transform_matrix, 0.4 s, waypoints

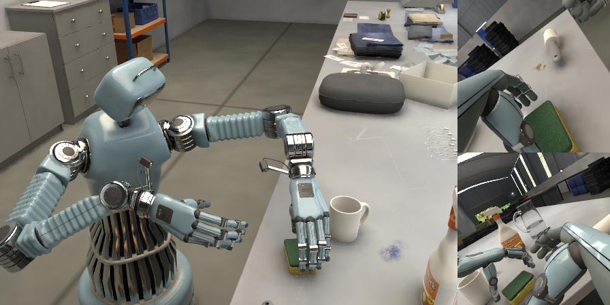R 650 87 135, -15 91 -39, 98 19 5, 108, tips 16 23 126, 25 155 127, 7 155 127, -11 156 122, -28 156 103. L 744 247 49, 0 0 -100, -91 42 0, 108, tips 16 -23 126, 25 -155 127, 6 -155 127, -11 -156 122, -28 -156 103. Camera 1383 -275 735, -78 41 -47, 47 88 -2
right matrix: -0.118 0.981 -0.152 0.650 0.371 0.186 0.910 0.087 0.921 0.051 -0.386 0.135; gripper: 0.108; thumb: 0.016 0.023 0.126; index: 0.025 0.155 0.127; middle: 0.007 0.155 0.127; ring: -0.011 0.156 0.122; little: -0.028 0.156 0.103
left matrix: -0.423 -0.906 0.000 0.744 -0.906 0.423 0.004 0.247 -0.004 0.002 -1.000 0.049; gripper: 0.108; thumb: 0.016 -0.023 0.126; index: 0.025 -0.155 0.127; middle: 0.006 -0.155 0.127; ring: -0.011 -0.156 0.122; little: -0.028 -0.156 0.103

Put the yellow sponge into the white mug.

right matrix: -0.118 0.981 -0.152 0.651 0.371 0.186 0.910 0.087 0.921 0.051 -0.386 0.135
left matrix: -0.423 -0.906 -0.001 0.744 -0.906 0.423 0.004 0.248 -0.003 0.002 -1.000 0.024; gripper: 0.104; thumb: 0.016 -0.029 0.126; index: 0.025 -0.150 0.127; middle: 0.006 -0.149 0.127; ring: -0.011 -0.151 0.122; little: -0.028 -0.153 0.105
